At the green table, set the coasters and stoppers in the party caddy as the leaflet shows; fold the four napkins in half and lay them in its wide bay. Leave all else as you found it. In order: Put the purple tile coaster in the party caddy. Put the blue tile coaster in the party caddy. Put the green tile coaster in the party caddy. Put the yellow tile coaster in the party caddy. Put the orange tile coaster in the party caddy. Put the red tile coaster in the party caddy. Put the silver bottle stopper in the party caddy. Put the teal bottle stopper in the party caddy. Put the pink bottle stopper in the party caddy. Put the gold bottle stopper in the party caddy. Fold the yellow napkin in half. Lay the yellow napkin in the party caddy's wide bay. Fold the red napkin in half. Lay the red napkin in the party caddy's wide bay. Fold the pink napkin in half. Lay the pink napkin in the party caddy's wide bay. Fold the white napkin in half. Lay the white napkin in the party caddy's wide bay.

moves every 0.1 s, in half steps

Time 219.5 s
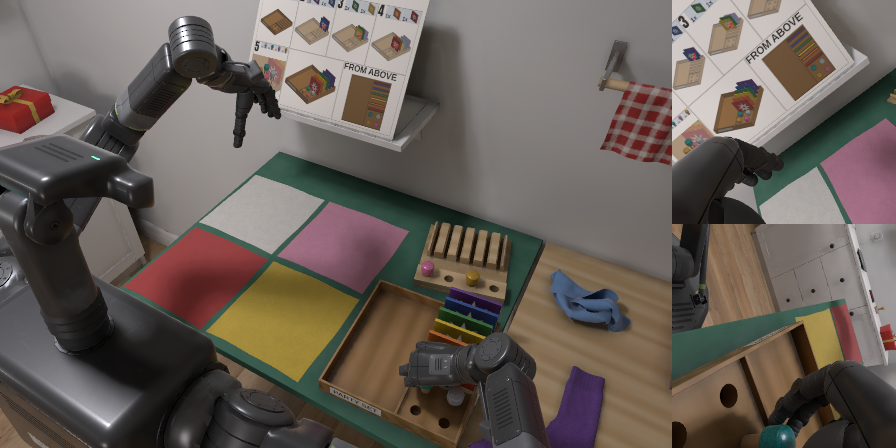C543 R535726385505590543401500513023t514527624i524565626m506564625r490543556l478542551e543664291 L458636468500600500448500414096t515512623i521394624m504394625r487393622l472396602e386639458

R498502499
hold
R498506499e502494501
R498508499
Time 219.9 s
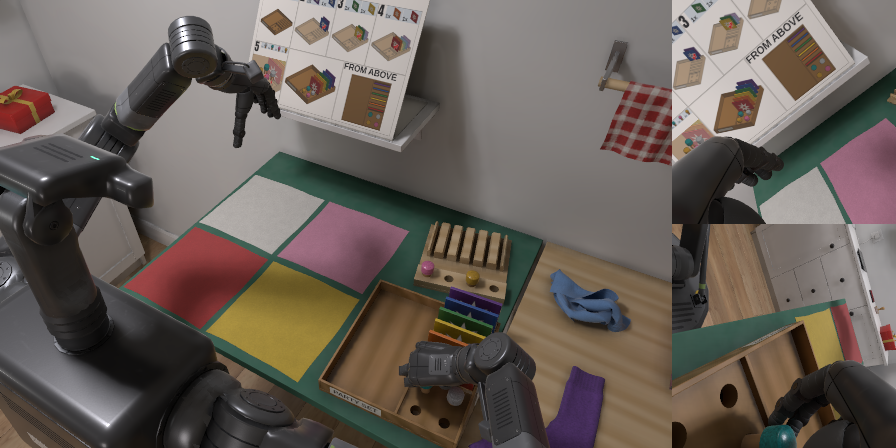C543 R535726385505590543401500513023t513527624i524565625m506564625r490543556l478542551e544663291 L458636468500600500448500414096t515512623i521394624m504394625r487393622l472396602e386639458

R501510498
R501512498
hold
R500510500
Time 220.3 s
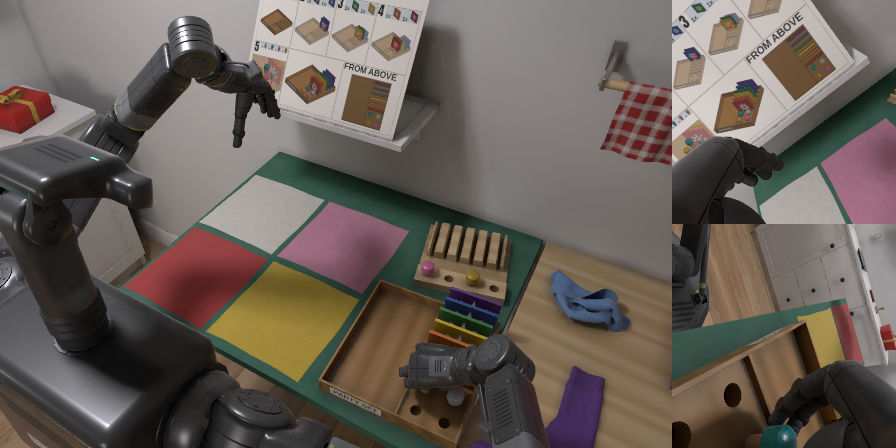C543 R535727385505590543401500513023t513527624i524565625m506564625r490543556l478542551e544663291 L458636468500600500448500414096t515512623i521394624m504394625r487393622l472396602e386639458

hold
hold
hold
R501506498t504515497i499491498m500494498
R501508498t504519495i499489497m499492497
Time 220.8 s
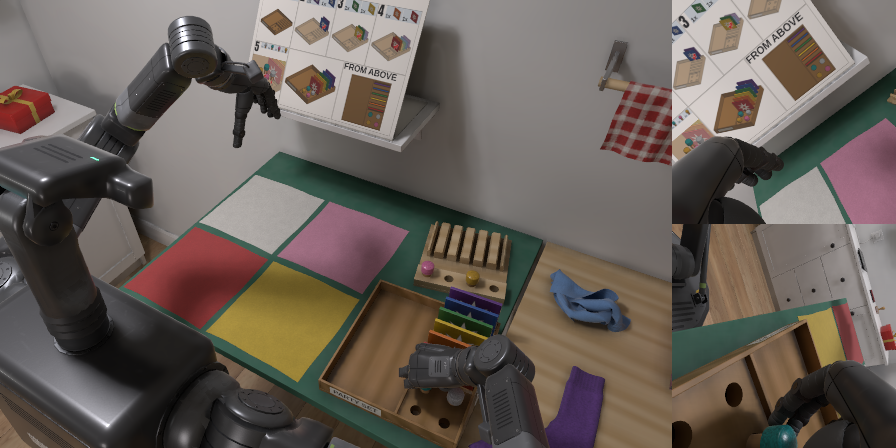C543 R535728385505590543401500513023t513527624i524565625m506564625r490543556l478542551e544664292 L458636468500600500448500414096t515512623i521394624m504394625r487393622l472396602e386639458

R501510498
R500512500t504519495
R500512500
R501514498
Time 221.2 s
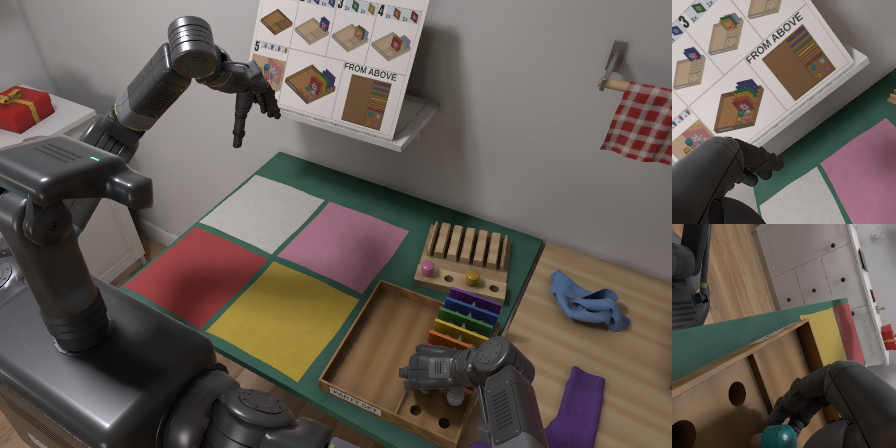C543 R535729385505590543401500513022t513527624i524565625m505564625r490543556l478542551e544664292 L458636468500600500448500414096t515512623i521394624m504394625r487393622l472396602e386639458

R501514498i498488497
R500512500
R500512500
R500512500
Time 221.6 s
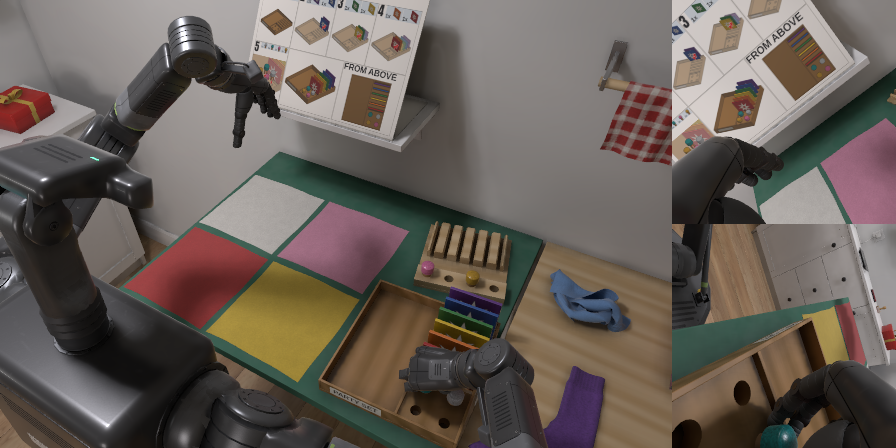C543 R535730385505590543401500513022t513527624i524565626m505564625r490543556l478542551e544664292 L458636468500600500448500414096t515512623i521394624m504394625r487393622l472396602e386639458

R500512500
hold
Rt505520494
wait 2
R500508500
R498504499
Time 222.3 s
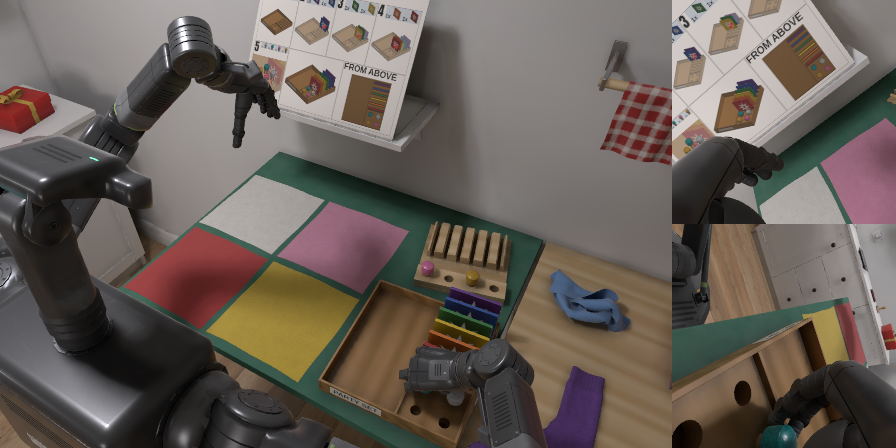C543 R535730385505590543401500513022t513527624i524565626m505563625r490543556l478542551e544665292 L458636468500600500448500414096t515512623i521394624m504394625r487393622l472396602e386639458

R498500499
R498496499
R498496499
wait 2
Rt503510498i499494498m500496499
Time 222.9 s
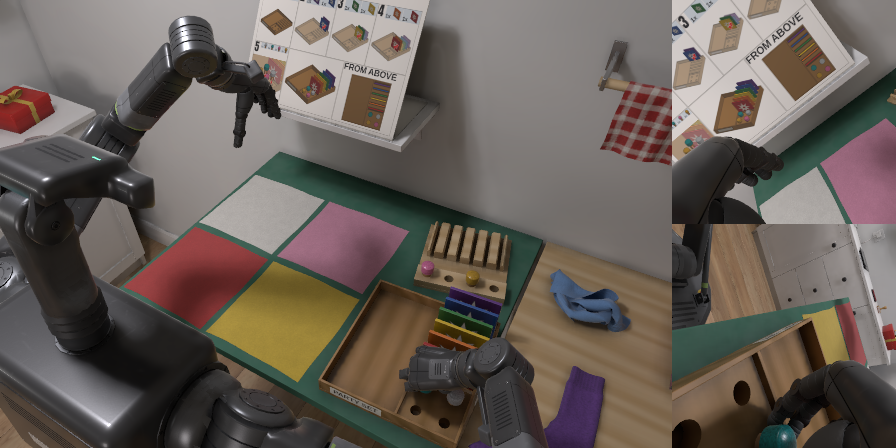C543 R535730385505590543401500513024t513526625i525566626m505564625r490543556l478542551e544664292 L458636468500600500448500414096t515512623i521394624m504394625r487393622l472396602e386639458

Rt499500500i500499500m500499500
Rt500499500i500501500m500501500
Rt500499500i500502500m500502500
Rt500499500i500502500m500502500
Rt500498500i500503500m500503500
Rt501496500i499504500m500505500r500498503l500498502
Rt501498500r500497504l500499503
Rm501503500r500500505l501498506
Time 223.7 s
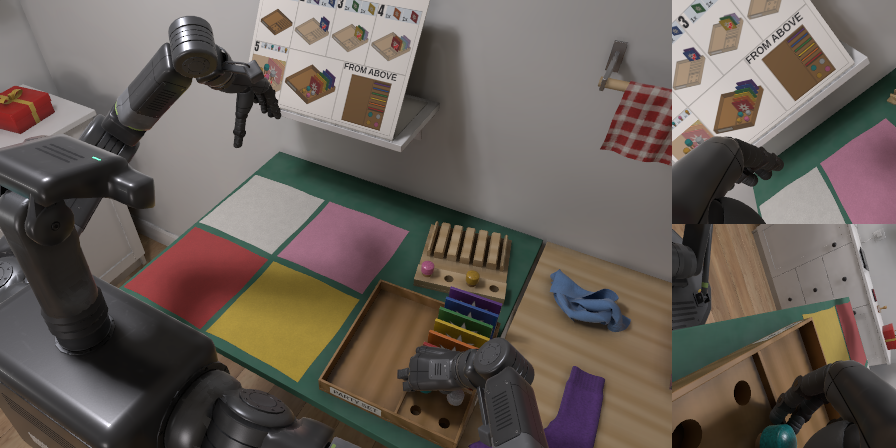C543 R536730385506590543401500513033t514522625i524571626m505570625r490541558l478541553e544664292 L458636468500600500448500414096t515512623i521394624m504394625r487393622l472396602e386639458

Rt501500500m501501500r500500503l500500504
Rr500500502l500500502
Rr500500502l500500502
Ri500499500r500500502
Rr500500502
Rr500500502l500500501
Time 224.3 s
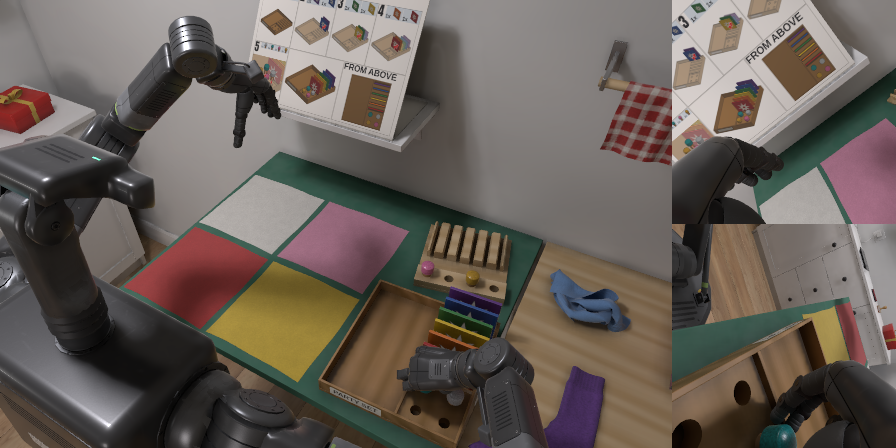C543 R535730385506590543401500513033t515522625i524571626m506571625r490541564l478540558e544664292 L458636468500600500448500414096t515512623i521394624m504394625r487393622l472396602e386639458

R498494499r500500502
R498490499
R498484499r500499501l501499501
R496478498r500499501
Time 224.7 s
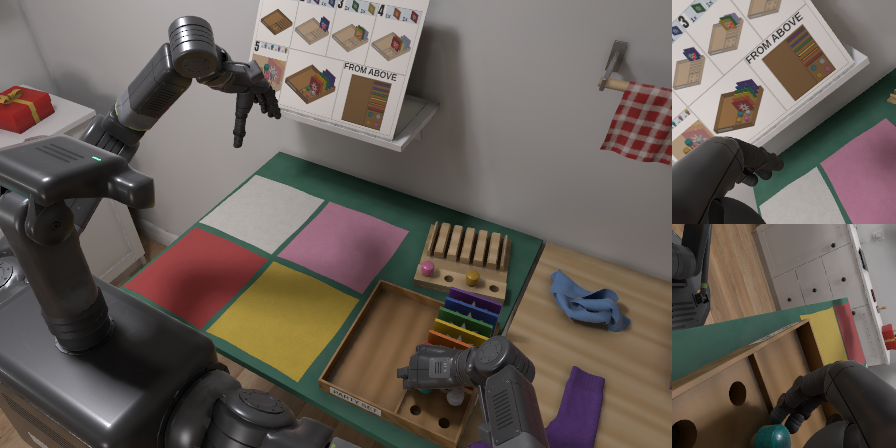C543 R535728385505590543401500513033t515522625i524570626m506571625r490541566l479539559e544664292 L458636468500600500448500414096t515512623i521394624m504394625r487393622l472396602e386639458

R495468497i500501500
R495456496
R495444496t500499500i500502500m500502500
R495436496502500501500
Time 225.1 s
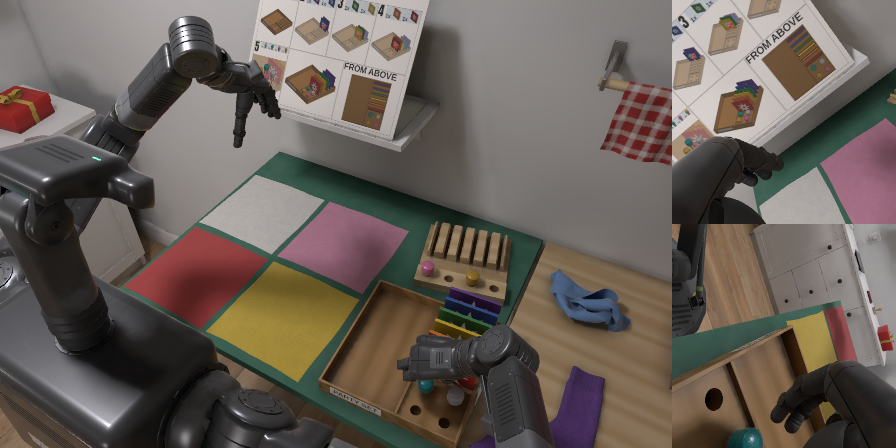C543 R535719384506590543401500513035t515522625i524572626m506572625r490540566l479539560e543661290 L458636468500600500448500414096t515512623i521394624m504394625r487393622l472396602e386639458

R494428495t500497500i500503500m500503500
R494422493
R495420497500502500500t500496500i500503500m500503500
R496426505500506500500
